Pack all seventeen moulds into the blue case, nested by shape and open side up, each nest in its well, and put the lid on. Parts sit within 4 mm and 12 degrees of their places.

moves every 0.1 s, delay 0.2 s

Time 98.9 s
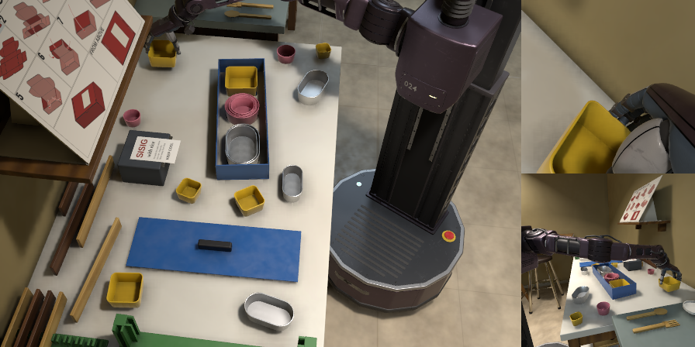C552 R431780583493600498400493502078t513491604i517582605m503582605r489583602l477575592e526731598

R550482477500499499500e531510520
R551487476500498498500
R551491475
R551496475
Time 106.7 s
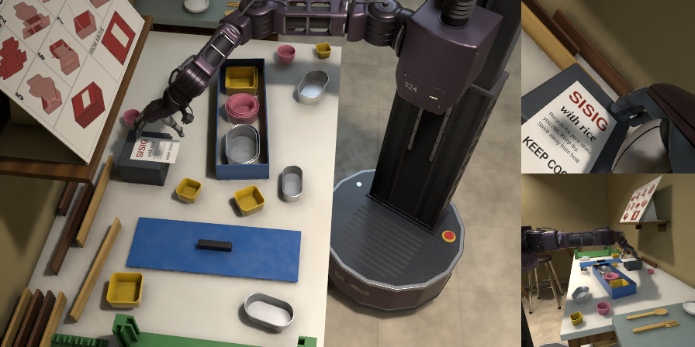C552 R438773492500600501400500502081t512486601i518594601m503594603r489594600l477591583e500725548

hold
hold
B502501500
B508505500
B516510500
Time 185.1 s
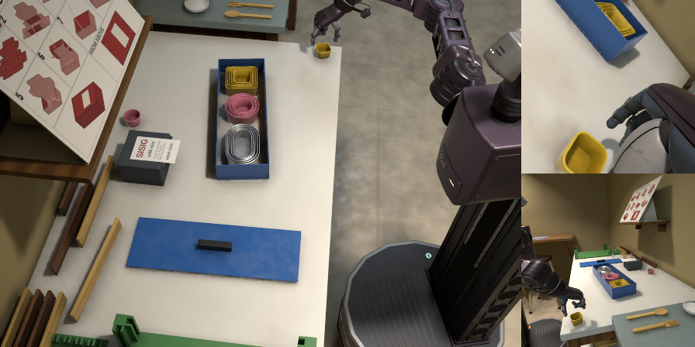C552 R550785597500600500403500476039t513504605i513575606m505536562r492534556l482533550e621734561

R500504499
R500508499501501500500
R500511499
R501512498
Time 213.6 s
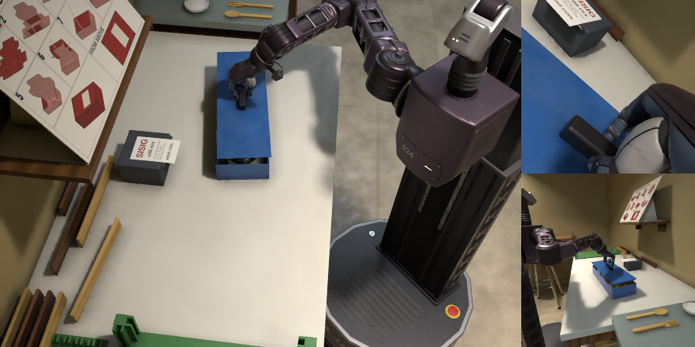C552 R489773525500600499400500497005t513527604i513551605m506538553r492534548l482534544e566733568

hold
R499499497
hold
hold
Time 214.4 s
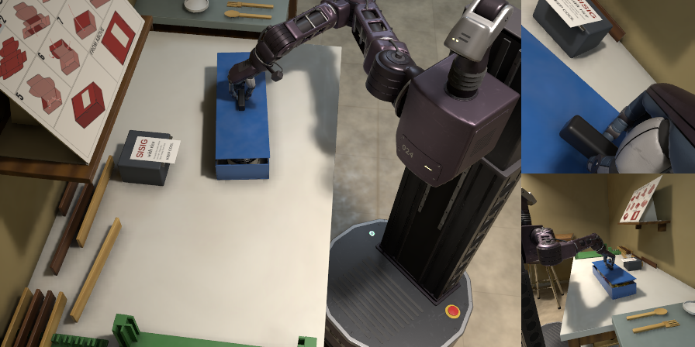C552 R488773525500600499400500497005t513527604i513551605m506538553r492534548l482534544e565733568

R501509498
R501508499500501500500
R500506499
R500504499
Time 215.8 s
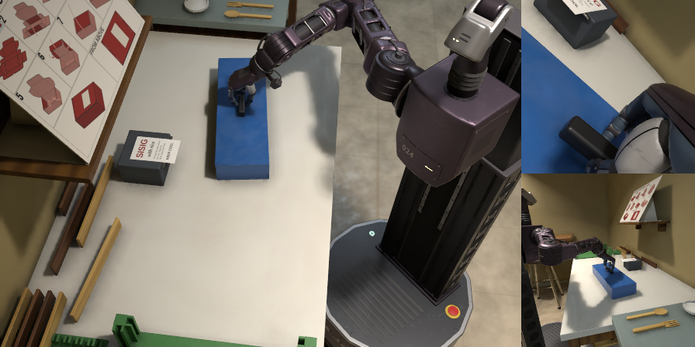C552 R488778525500600500400500499013t513521605i513557606m506538553r492534548l482534544e565733567

R500480499t500475498i500525498m500499506r500499505l500499504
R501474499m500501505e499489501
R501469499r500500504l501500503e498481501
R500470498t500498500m500501502e499478502
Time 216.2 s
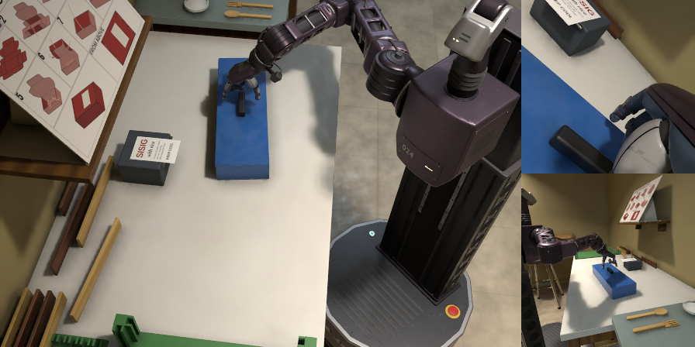C552 R488770525500600500400500499057t513492603i513587604m506536560r492533554l482533548e565731568

R500474498e498481501
R500482499l500500501e498487501
R500489499e500490499
R500495499
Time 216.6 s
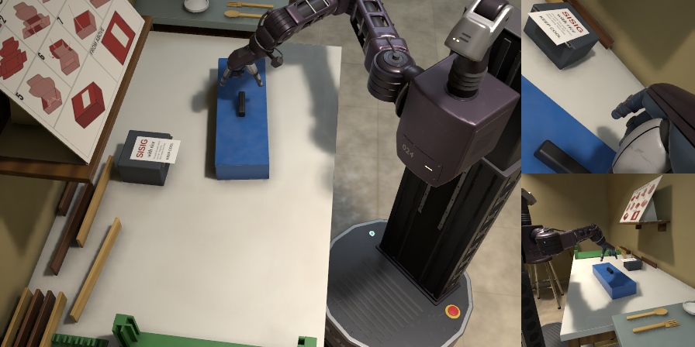C552 R489759525500600500400500499061t513489603i513589604m506537562r492534556l482533550e564723568

hold
hold
hold
hold
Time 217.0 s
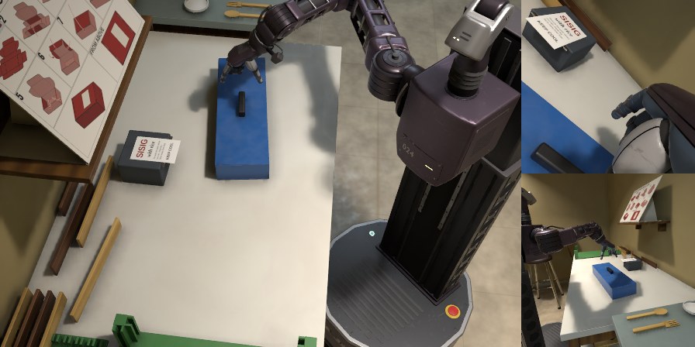C552 R489758525500600500400500499061t513490603i513589604m506537562r492534556l482533550e564721568

hold
hold
hold
hold
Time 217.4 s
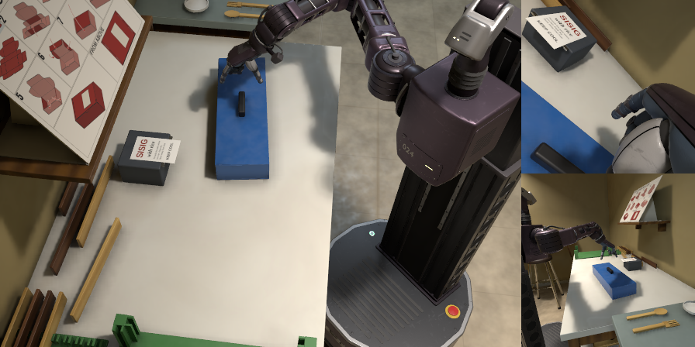C552 R489758525500600500400500499061t513490603i513589604m506537562r492534556l482533550e564721568

hold
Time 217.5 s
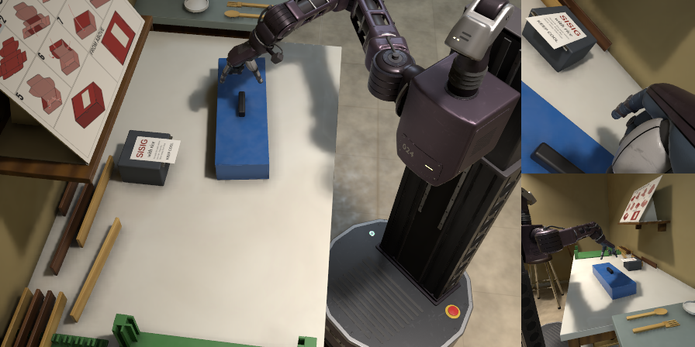C552 R489758525500600500400500499061t513490603i513589604m506537562r492534556l482533550e564721568

hold
hold
hold
hold
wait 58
done
